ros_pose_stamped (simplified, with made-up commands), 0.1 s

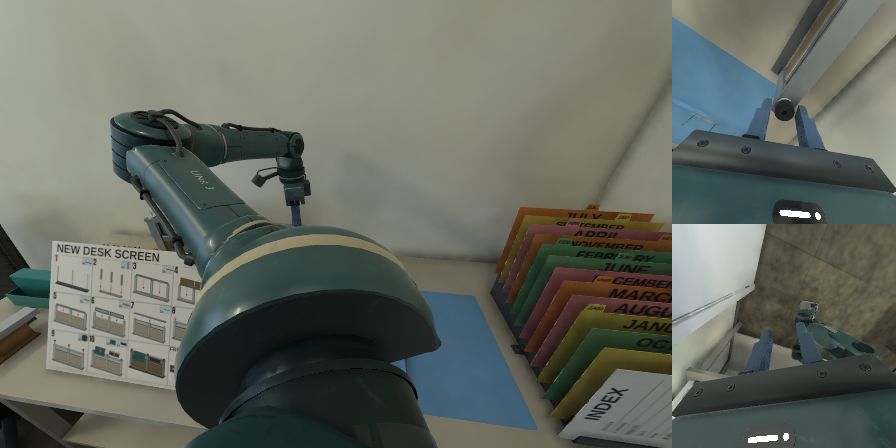R 276 -371 290, 0 0 -100, -96 -28 0, 34. L 43 696 243, 1 -1 -100, -6 100 -1, 34. Base. Head 80 31. Camera 46 89 585, 16 85 -51, 98 -18 0
right_pose: {position: {x: 0.2760, y: -0.3711, z: 0.2901}, orientation: {x: 0.799, y: -0.601, z: 0.001, w: 0.002}}
right_gripper: {position: 0.0342}
left_pose: {position: {x: 0.0428, y: 0.6961, z: 0.2433}, orientation: {x: -0.030, y: 1.000, z: -0.004, w: 0.004}}
left_gripper: {position: 0.0340}
base: {forward: 0.0000, left: 0.0000, turn_left: 0.000}
head: {pan: 1.389, tilt: 0.535}

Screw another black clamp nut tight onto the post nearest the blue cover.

right_pose: {position: {x: 0.2761, y: -0.3711, z: 0.2902}, orientation: {x: 0.799, y: -0.601, z: 0.001, w: 0.002}}
left_pose: {position: {x: 0.0428, y: 0.6961, z: 0.2432}, orientation: {x: -0.229, y: 0.973, z: -0.004, w: 0.004}}
